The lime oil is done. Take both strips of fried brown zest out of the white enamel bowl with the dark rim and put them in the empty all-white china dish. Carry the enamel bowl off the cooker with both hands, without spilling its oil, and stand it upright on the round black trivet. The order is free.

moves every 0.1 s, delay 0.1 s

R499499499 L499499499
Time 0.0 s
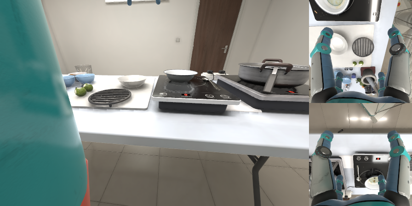C527 R554474295500600500437500578126t500427623i572500623m500572623r428500623e580434229 L489459360500600499563499422126t500573623i573500623m500427623r427500623e424426338

R499502500e503510503 L500502499e501509505
R500508500e506529508 L500509500e503525512
R500518501e508543510 L500518501e504538515
R501524501e508548510 L500524501499500500500e504542514
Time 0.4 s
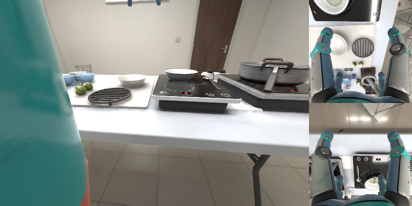C526 R554475295500600500437500578126t500427623i572500623m500572623r428500623e582437231 L489460360500600499563500422126t500573623i573500623m500427623r427500623e424428340

R500524499500500500500e506545510 L500525499e504540512
R499521499e504540508 L500522499e504537510
R499519499e502537508 L499519499e504534508
R499517499e501535508 L499516499e503529505
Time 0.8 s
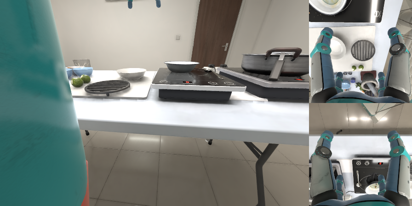C527 R554476295500600500437500578126t500427623i572500623m500572623r428500623e584447234 L489461361500600499563499422126t500573623i573500623m500427623r427500623e425436345

R499510499e500526506 L499510498e502520503
L499501498
R498498498
hold
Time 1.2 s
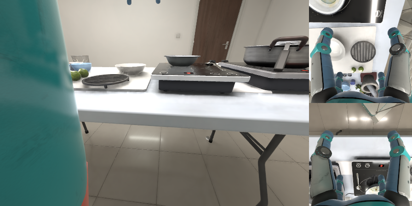C527 R554474295500600499437500578126t500427623i572500623m500572623r428500623e584451237 L488458360500600499563499422126t500573623i573500623m500427623r427500623e426439347

hold
L499500500
L497502499
L491508498
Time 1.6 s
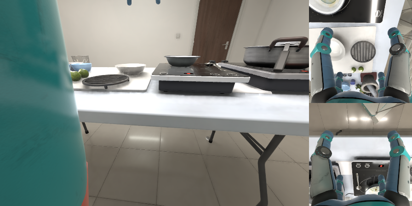C527 R554474294500600499437500578126t500427623i572500623m500572623r428500623e584451237 L488459360500600499563499422126t500573623i573500623m500427623r427500623e426439347

L485517497
L477527496
L471534496
L469536496
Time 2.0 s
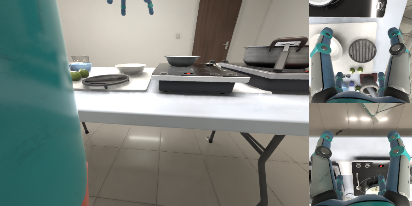C527 R554474294500600499437500578126t500427623i572500623m500572623r428500623e584451237 L481468359500600499563499422126t500573623i573500623m500427623r427500623e418442344

L470536496501499500500
L470536495e468514478
L470536495
L471537496
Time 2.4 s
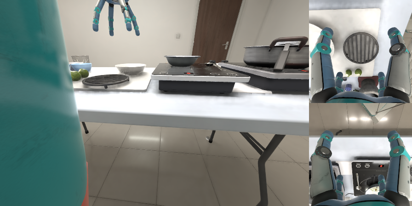C527 R554474294500600499437500578126t500427623i572500623m500572623r428500623e584451237 L468485357500600500563500423126t500573623i573500623m500427623r427500623e403447335

L473539496500499500500
L475540496
R500499500 L477539497
L481534497
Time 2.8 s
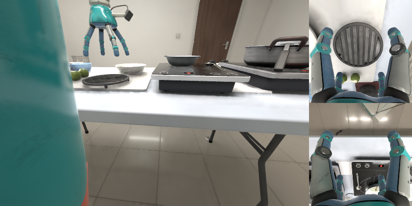C527 R554474294500600499437500578126t500427623i572500623m500572623r428500623e584451237 L457502356500600500564499423126t500573623i573500623m500427623r427500623e393450325

L485527497e492504489
L489519498501499500500e494504492
L492513499e497502495
hold
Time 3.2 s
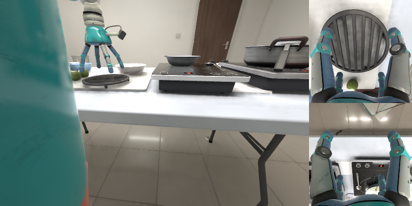C527 R554474295500600499437500578126t500427623i572500623m500572623r428500623e584451237 L451514355500600500565500424126t500573623i573500623m500427623r427500623e389451319

hold
hold
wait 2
L499498499
hold
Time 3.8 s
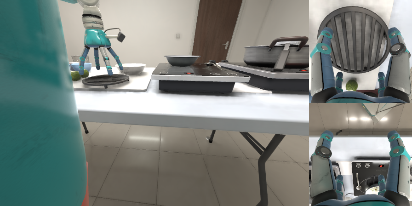C527 R554474295500600499437500578126t500427623i572500623m500572623r428500623e584451237 L451515355500600500565500424126t500573623i573500623m500427623r427500623e389451319

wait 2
Lt500503499i503500499m500497499r497500499
Lt500513493i513500493m500487493r487500493
Lt500524484i524500484m500476484r476500484
Lt500527479i528500478m500472478r472500478
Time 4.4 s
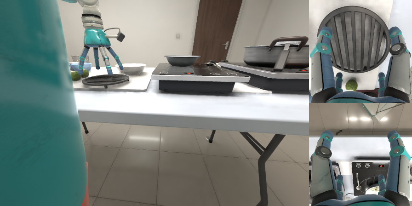C527 R554474295500600499437500578126t500427623i572500623m500572623r428500623e584451237 L450515355500600500565500424126t500577621i576500622m500424622r424500622e388451318

Lt500519483i521500481m500479481r478500481
hold
Lt500504496
hold
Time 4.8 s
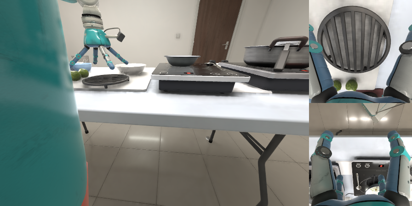C527 R554474295500600499437500578126t500427623i572500623m500572623r428500623e584451237 L450515355500600500565500424126t500603601i602500603m500398603r397500601e388451318

hold
L500507503500499500500
L500519506500496500500
L500526507500495500500
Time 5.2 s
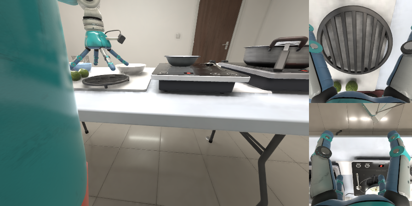C526 R554474295500600499437500578126t500427623i572500623m500572623r428500623e584451237 L451517356500600500566500425126t500604600i602500603m500398603r396500600e389451319

L500527507500495500500
L500523504500495500500
L500517501500496500500
L507509500
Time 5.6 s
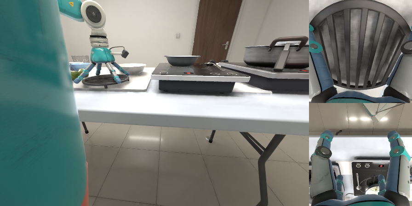C527 R554474295500600499437500578126t500427623i572500623m500572623r428500623e584451237 L451528358500600500571500430126t500605600i602500602m500398603r396500600e392450323

L516504499i503500496m500497496
L525502500
L530501500
L523490500i503500497
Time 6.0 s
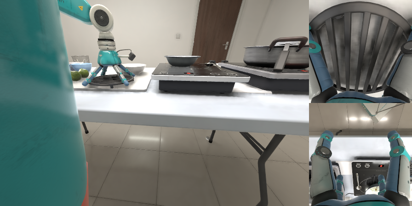C526 R554474295500600499437500578126t500427623i572500623m500572623r428500623e584451237 L458529359500600500572501431126t500605599i604500600m500395599r396500600e397449329

L510475499e501503501
L502460499i502500497e491504492
L500450499i503500496
L500462500i502500497m500498497
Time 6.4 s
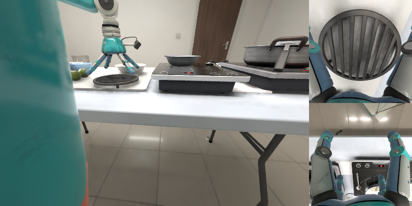C527 R554474295500600499437500578126t500427623i572500623m500572623r428500623e584451237 L463517358500600500572500431126t500605599i604500600m500397601r396500600e398450331

L499483499
L499496500
hold
hold
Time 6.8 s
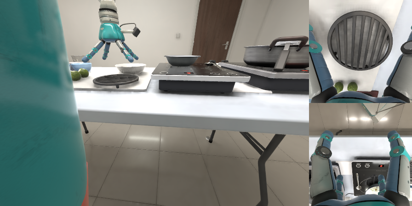C527 R554474295500600499437500578126t500427623i572500623m500572623r428500623e584451237 L463510358500600500572500430126t500605599i602500602m500398602r396500600e397450329

hold
Li503500497m500498497r499500499
Lt500495506i498500503m500503503r504500505
Lt500484515i487500512m500513512r515500514
Lt500475520i475500519m500523517r525500520
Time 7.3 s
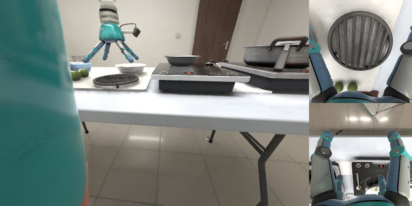C527 R554474295500600499437500578126t500427623i572500623m500572623r428500623e584451237 L463510358500600500572500430126t500602602i602500603m500401605r398500602e397450330

Lt500474517i474500517m500524515r527500518
Lt500482510i482500510m500516509
Li492500503m500507503
Li499500499m500501499
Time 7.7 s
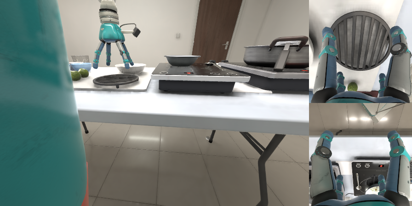C527 R554474295500600499437500578126t500427623i572500623m500572623r428500623e584451237 L463510358500600500572500430126t500575622i572500625m500428625r425500622e397450330

Li502500498m500498498
R499499500501499499500t500506500i494500500m500494500r506500500 L500498500t500494500i498500497m500502497r507500500
R499500503503496498500t500512500i488500500m500488500r512500500e501494498 L502495502t500488500i492500497m500508497r513500500
R499501507505493496500t500511500i489500500m500489500r511500500e501488496 L505490504t500488500r512500500
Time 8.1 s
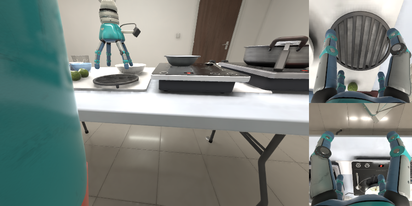C527 R554474295501600501436500577124t500431624i569500624m500569624r431500624e584451237 L463510359500600500572500430123t500569623i567500626m500433626r431500623e397450330

R498502510506489494500t500509499i490500499m500490499r510500499e500484494 L509486507t500490500i495500498m500505498r511500500
R497503513508485493500t500506500i490500500m500490500r510500500e500483493 L512483510500500499500t500493500i492500499m500508499r512500500
R498505517511482491500t500505500i489500500m500489500r511500500e500489496 L515480514499502497500t500495500i490500500m500510500r512500500
R498506520513479489500t500505500i488500500m500488500r512500500e501497498 L517478516498504495500t500495500i490500500m500510500r512500500
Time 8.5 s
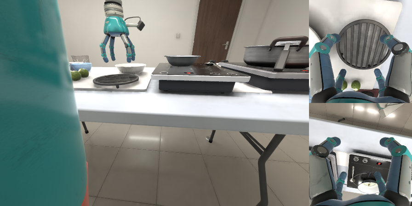C527 R553475300509599512423499564099t500443623i555500623m500555623r445500623e584445235 L467504362501600500572499430099t500556624i557500624m500443624r446500623e400449333

R498506521514478489500t500506500i489500500m500489500r511500500e503502499 L519480518498506493500t500494500i489500500m500511500r512500500
R498506521513478489500t500508500i489500500m500489500r511500500 L520482519498508491500t500493500i489500500m500511500r512500500
R499507520513478489500t500508500i488500500m500488500r512500500 L521484520498508490500t500493500i489500500m500511500r512500500
R498507520514478489500t500509500i488500500m500488500r512500500e508515500 L521486521498508490500t500492500i488500500m500512500r512500500
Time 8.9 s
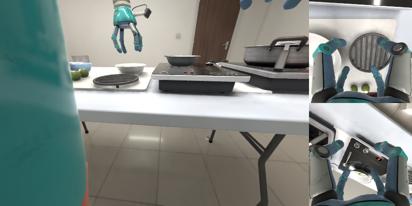C527 R553479310517592535406504535078t500451623i542500623m500542623r458500623e585445234 L476496371512599495564489424079t500549624i544500624m500456624r460500623e406448338

R498507520514478489500t500508500i488500500m500488500r512500500 L522489521498508490500t500492500i488500500m500512500r512500500
R498507520513477489500t500511500i487500500m500487500r513500500 L523492521498508490500t500490500i487500500m500513500r511500500
R498507520513478489500t500512500i494500500m500494500r506500500 L522495522497508490500t500488500i492500500m500508500r505500500
R498508520514478489500t500512500i494500500m500494500r506500500 L523496523497508489500t500487500i493500500m500507500r504500500
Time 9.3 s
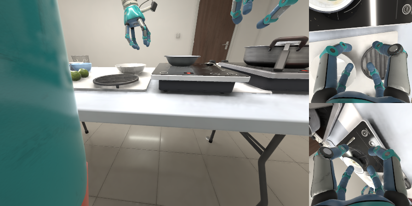C527 R553482320516580558401517504052t500462623i528500624m500528624r472500624e588451234 L486492380526596489551477417055t500538624i530500624m500470624r473500623e413446343

R499508521514478489500t500513500i496500500m500496500r504500500 L524498522498508489500t500492499i497500499m500503499r503500499
R500508520513478489500t500505498i489500496m500489496r511500496 L524499522498508490500t500490496i482500493m500518493r517500493
R499508520513478489500t500500499i498500500m500498500r502500500 L523500522498508490500t500496500i498500500m500502500r501500500
R499508520514478489500t500506498i493500497m500493497r507500497 L523500522498508490500t500491497i487500495m500513495r511500495
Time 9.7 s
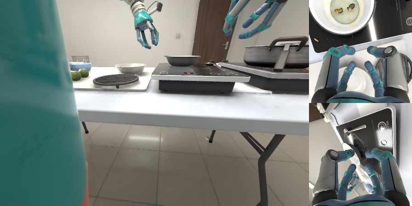C527 R552486330505564576409535477033t500474622i521500622m500521622r479500622e592457232 L497491390539590481536466413031t500525621i519500621m500481621r482500620e424446349

R499509520514478489500t500515495i483500492m500483492r517500492 L523500522498508490500t500503502i506500503m500494503r492500503e535503513
R500509519513479490500t500522490i473500483m500473483r527500483 L523499521498508490500t500501501i506500502r494500502e537506512
R500507517511482491500t500497502i508500503m500508503r492500503 L520498518498507491500t500503502m500492503
R499505514509485492500 L515500515498505493500i504500501
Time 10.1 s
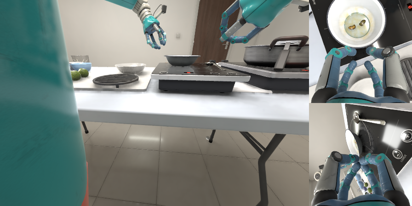C527 R552490339487549586427555458003t500490616i506500615m500507615r494500615e595465231 L508491399549583472520459411033t500525623i522500623m500478623r478500622e438448354

R498504510507488494500 L510499511499504495500
R499502506505492497500 L507499507500503497500
L503499503
L500498500500500499500
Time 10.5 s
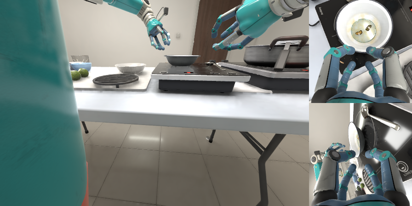C527 R552492343477542588438564453032t500477623i523500623m500523623r477500623e595466231 L513491404552579468512456411036t500525623i524500623m500476623r476500623e450452357

hold
hold
L500499500
hold
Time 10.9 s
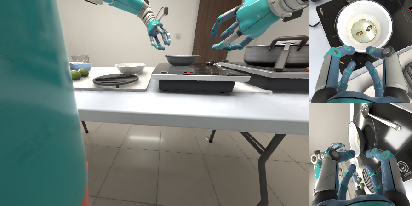C527 R552492343477542588438564453033t500477623i523500623m500523623r477500623e595467231 L513491404553579468512456411036t500525623i524500623m500476623r476500623e450453357

R499498499
R499497499
hold
hold
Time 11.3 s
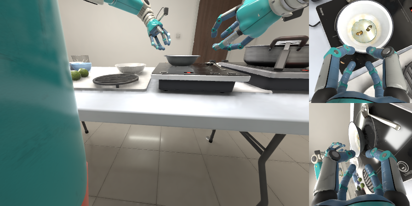C527 R551491343477542588438563454033t500477623i523500623m500523623r477500623e595466231 L513491404553579468512456411036t500525623i524500623m500476623r476500623e450453357

hold
R495504503502500500500 L499502497500500501500
R491510508504500500500 L498507494501500502500
R486516514506500501500 L499512490502500504500
R483519517508500502500 L500515489503500504500
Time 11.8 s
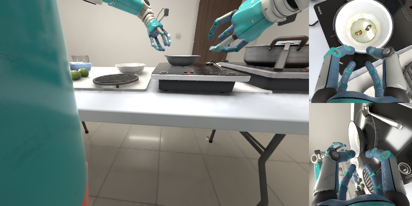C527 R550494345477540589438565455033t500477623i523500623m500523623r477500623e593470232 L513493403552580469512457411036t500525623i524500623m500476623r476500623e449452357

R485519519508500502500 L504514490503500504500
R488515519506500501500 L506512491502500503500
R491510517 L507509493
R494507514 L506507495
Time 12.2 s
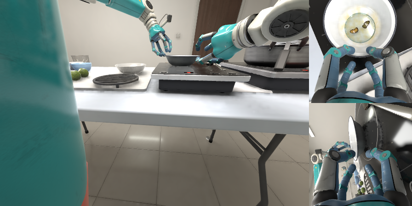C527 R544502353476530592437568462033t500477623i523500623m500523623r477500623e585482238 L514500398547584472515461409036t500525623i524500623m500476623r476500623e445452356

R496505511501500500500 L505504496
R497503508 L504503496
R498500504
hold
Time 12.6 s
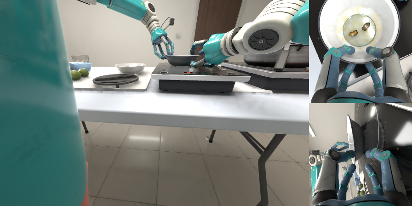C527 R542505359476529593437568463033t500477623i523500623m500523623r477500623e579483241 L516503397547584472515461409036t500525623i524500623m500476623r476500623e445453356

hold
hold
Lt500495500i495500500m500506500r504500500
hold
Lt500495500i495500500m500506500r504500500
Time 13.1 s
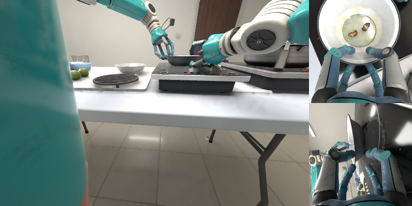C527 R542505359476529593437568463033t500477623i523500623m500523623r477500623e578482242 L517503397547584472515461409031t500522623i522500623m500478624r477500623e445453356

Lt500495500i495500500m500506500r504500501
Lt500495500i495500500m500506500r504500501
Lt500495500i495500500m500506500r505500500
Lt500495500i494500500m500506500r506500500
